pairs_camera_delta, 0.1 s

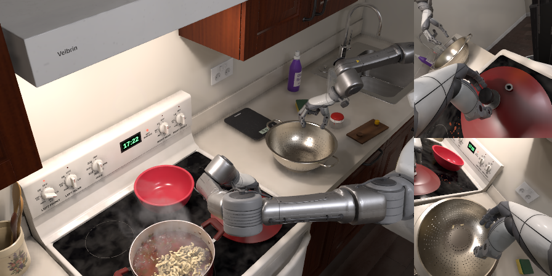R 427 -53 1847, 1 80 60, -95 -19 27, 55, tips 13 15 134, 25 86 136, 7 87 135, -11 43 72. L 142 235 1655, 1 81 58, -81 35 -48, 49, tips 13 -18 134, 26 -83 135, 6 -84 135, -11 -44 71. Base. Camera 1248, -1 -80 -60

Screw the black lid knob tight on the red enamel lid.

R: position x=+0 y=+0 z=+0 rotation rx=+0.1 ry=+0.0 rz=+0.0 thumb thumb_x=+0 thumb_y=+0 thumb_z=+0 index index_x=+0 index_y=+0 index_z=+0 ring ring_x=+0 ring_y=+0 ring_z=+0 | L: position x=+0 y=+1 z=-1 rotation rx=+0.5 ry=-20.4 rz=-14.5 grip=+1 thumb thumb_x=+0 thumb_y=+0 thumb_z=+0 ring ring_x=+0 ring_y=+0 ring_z=+0 | base forward=+0 left=+0 turn_left=+0.0
